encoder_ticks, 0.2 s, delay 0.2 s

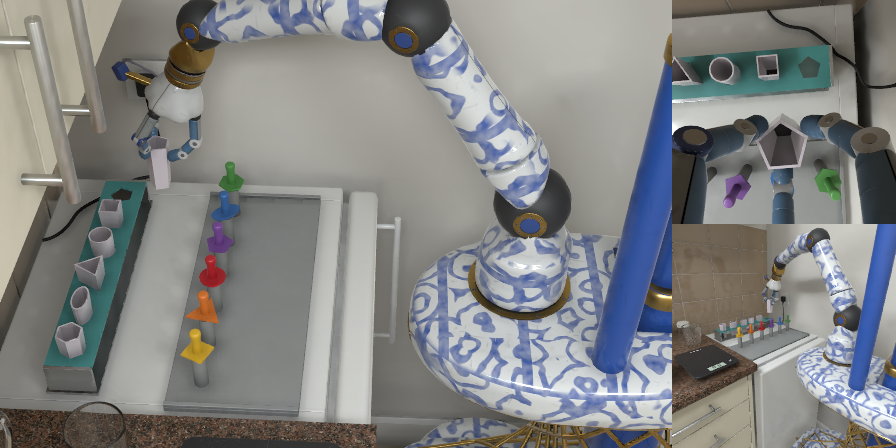R joints 8 28 -10 82 12 49 102, 644 -135 1057, 38 -2 -92, -53 -83 -20, 34, tips 0 -23 146, 20 12 147, -24 13 147. Torso joints 524. Base. Camera 278 1157 2091, 4 -74 -68, -100 -6 0
2140,2365,1937,2984,2189,2604,3212,34,0,-23,146,20,12,147,-24,13,147,524,0,0,2048

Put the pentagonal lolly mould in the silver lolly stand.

2174,2539,1924,2767,2206,2653,3232,19,0,-20,144,17,10,145,-16,10,144,524,0,0,2048
